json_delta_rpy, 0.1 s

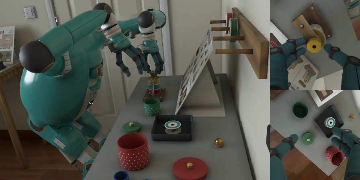R 429 -241 971, 38 1 -92, 80 -50 33, 71, tips 0 -45 145, 12 44 147, -12 43 147. L 436 4 884, 3 2 -100, -83 56 -1, 38, tips 0 28 146, 12 -27 147, -12 -27 146. Base. Camera 735 -1157 1287, -30 88 -38, 95 27 -12

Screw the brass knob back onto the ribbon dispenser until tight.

{"right": {"grip": 0.57}, "left": {"position": {"x": 0.3, "y": -0.2, "z": 0.4}, "rotation": {"roll": 0.3, "pitch": 0.3, "yaw": 11.3}}}
